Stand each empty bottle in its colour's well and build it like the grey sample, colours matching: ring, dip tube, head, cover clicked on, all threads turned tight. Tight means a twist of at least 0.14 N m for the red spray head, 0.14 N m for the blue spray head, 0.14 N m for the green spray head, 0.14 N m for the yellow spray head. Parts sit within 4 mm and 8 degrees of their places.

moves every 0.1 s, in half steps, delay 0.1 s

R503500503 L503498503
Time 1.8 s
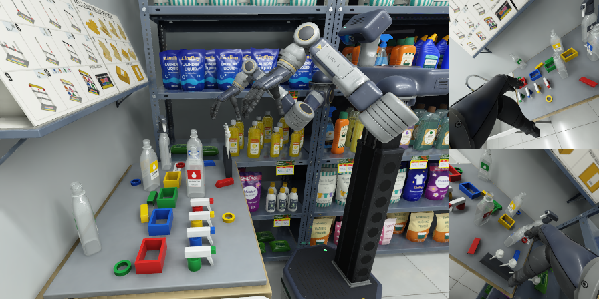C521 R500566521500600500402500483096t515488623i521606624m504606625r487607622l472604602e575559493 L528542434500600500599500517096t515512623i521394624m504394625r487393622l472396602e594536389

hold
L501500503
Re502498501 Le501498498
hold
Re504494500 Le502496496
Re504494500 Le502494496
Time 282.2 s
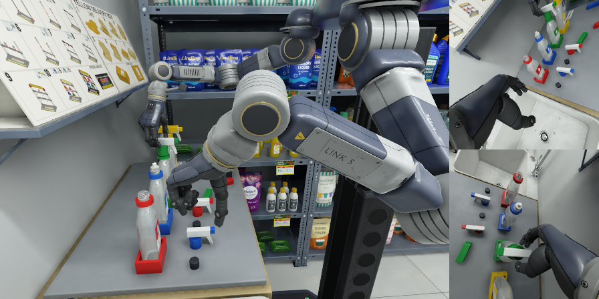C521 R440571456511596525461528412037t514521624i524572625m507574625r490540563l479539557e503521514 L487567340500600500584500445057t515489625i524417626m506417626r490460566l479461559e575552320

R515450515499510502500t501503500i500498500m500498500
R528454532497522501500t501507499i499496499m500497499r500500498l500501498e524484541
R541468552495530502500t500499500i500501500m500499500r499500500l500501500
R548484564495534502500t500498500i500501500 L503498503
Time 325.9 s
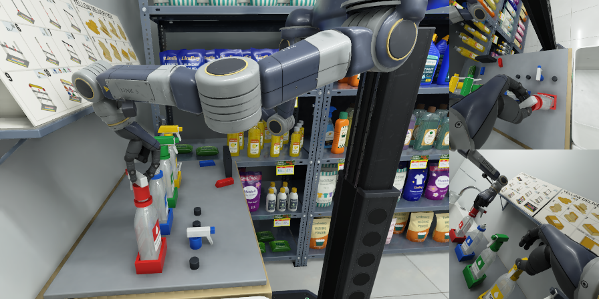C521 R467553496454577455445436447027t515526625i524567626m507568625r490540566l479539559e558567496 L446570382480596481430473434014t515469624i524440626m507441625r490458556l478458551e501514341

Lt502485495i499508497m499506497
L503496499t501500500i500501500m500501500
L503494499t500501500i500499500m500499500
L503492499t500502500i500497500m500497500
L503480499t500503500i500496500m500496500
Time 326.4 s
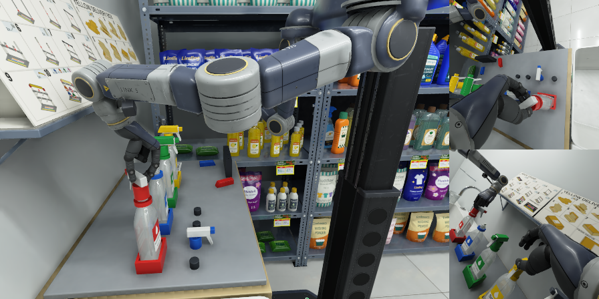C521 R467553496454577455445436447027t515526625i524567626m507568625r490540566l479539559e558567496 L446569382480596481430473434017t515472625i524439626m507440625r490458556l478458551e501514341

L503468499500498500500t500507500i500491500m500492500r500501502l500501502
L503466499500478500500t500508499i499490499m500490500r501503503e499482491
L502472501500452500500t500505499m500492500r500501506l501502505e506490481
L500482500500424500500t500502500r500501504l501501503e514504471
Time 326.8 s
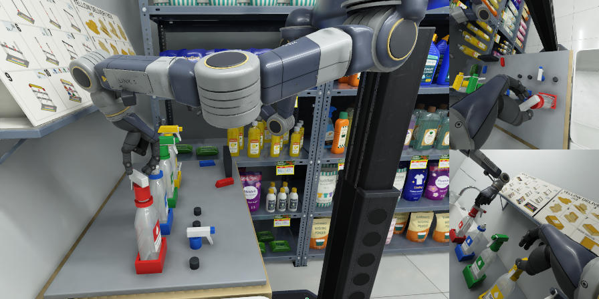C521 R468553496454577455445436447027t515526625i524567626m507568625r490540566l479539559e558567496 L445564382481596480435472429032t515478625i524431626m507432625r490459558l478459552e501512339

L500494500500406500500i500499500r500500503l501502504e525516463
L501500498500400500500r500500502l501502503
L501500498502398501500r500500502
L498498499502396501500r500500502l500500502e528512464
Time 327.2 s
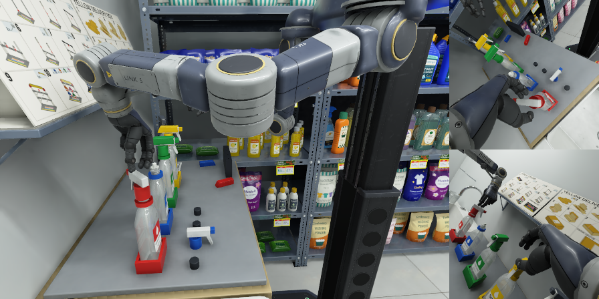C521 R467553496454577455445436447027t515526625i524567626m507568625r490540566l479539559e558567496 L445562382498596472491472404038t515480624i523427625m507428625r490460563l479461557e505514332

L498498499500396500500r500500502
L501498498500396500500
L501500498500398500500r500500501
L499498497500398500500e506498492
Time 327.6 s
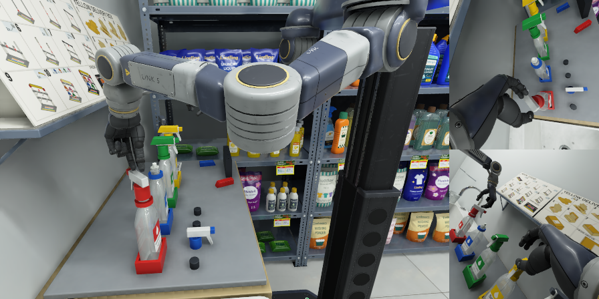C521 R468553496454577455445436447027t515526625i524567626m507568625r490540566l479539559e558567496 L446562382518596479561472426038t515480625i523427625m507428625r490460565l479461559e511516325

L502498496500396500500
L502498496502396501500e492496508
L503500497502396501500
L502500496500396500500
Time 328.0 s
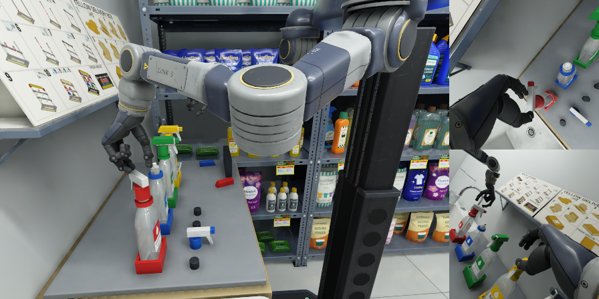C521 R468553496454577455445436447027t515526625i524567626m507568625r490540566l479539559e557567496 L446562382527596497596473490038t515480625i523427625m507428625r490460566l479461559e512516324

L503498497500398500500e475498533
L503498497500408500500
L503500497500424500500
L505500498500454500500
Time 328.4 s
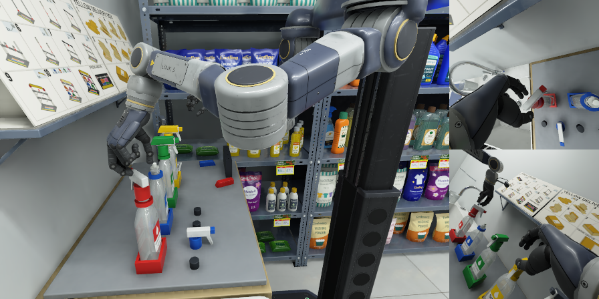C521 R467553496454577455445436447027t515526625i524567626m507568625r490540566l479539559e557567496 L445561382521596517577473557038t515480625i523427625m507428625r490460566l479461559e507517330

hold
hold
L503500499
L503502499t500495500i500503500m500504500
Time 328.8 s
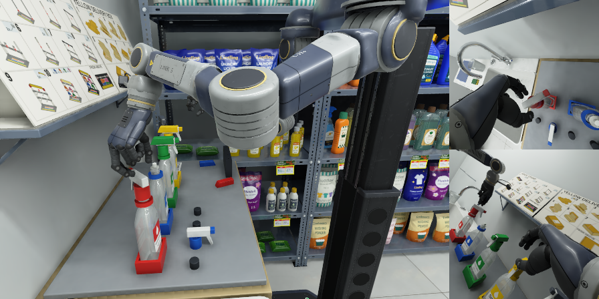C521 R467553496454577455445436447027t515526625i524567626m507568625r490540566l479539559e558567496 L446562382517596521564473572038t515480625i523427625m507428625r490460566l479461559e506518333

L502516496501504498500i500504500m500505500
L502532496501508498500t500495500i500504500m500505500e506508496
L502534496t500495500i500504500m500505500
L503528497500502500500t500496500i500504500m500505500
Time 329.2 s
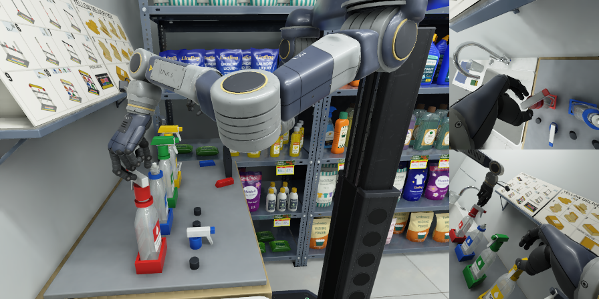C521 R468553496454577455445436447027t515526625i524567626m507568625r490540566l479539559e558567496 L445565382519596520566472570029t515475624i523431625m507432625r490460566l479461559e507519332

L503518497t500495500i500504500m500505500
L503506499500504500500t500496500i500504500m500505500
L500500500500526500500t500496500i500504500m500505500
L499500502500554500500t499500500i500504500m499500500
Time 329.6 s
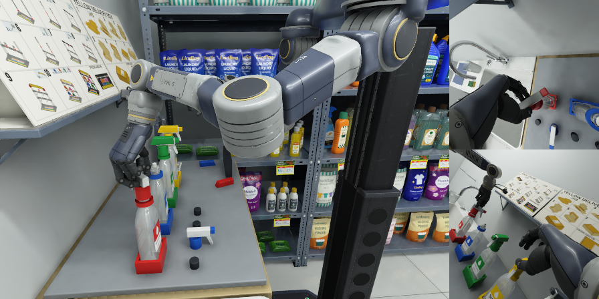C521 R468553496454577455445436447027t515526625i524567626m507568625r490540566l479539559e558567496 L445570381520596520567472569019t515470625i523436625m507438625r490460566l479461559e508521332

L501500503500582500500i500504500e517492470
L503500503502602501500t500488497i500504499m500505498
L503500503502610501500t502476492i499508497m500511496r500500497l500499498e519494471
L505500504500612500500t503469488i498512495m499514494l501500497
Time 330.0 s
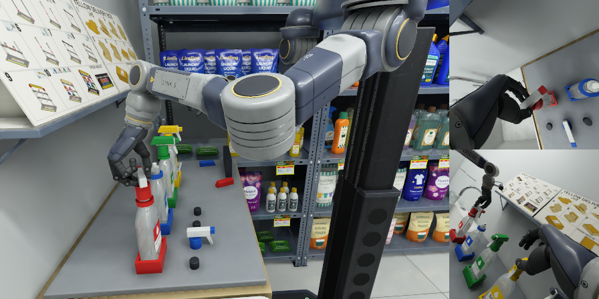C521 R468553496454577455445436447027t515526625i524567626m507568625r490540566l479539559e558567496 L445570381528596506594472521017t515470625i524438626m506439625r490460566l479461559e511520327

L505500504500614500500i498513495r500500497l501499497
L505500504500614500500m499514493r500500497l501499498e497496501
L506500502500612500500r500500497l500500498
L506500501500612500500m500514494r500500497l500500498
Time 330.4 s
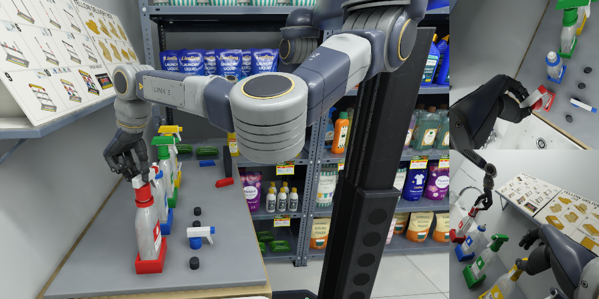C521 R468553496454577455445436447027t515526625i524567626m507568625r490540566l479539559e558567496 L445570382523596483578472444014t516468625i523438625m505440625r490460562l479460556e512519324

L507500499500614500500e475492528
L509500499500614500500r500499497l500499498
L507500499500614500500
L507500499500612500500e464480548
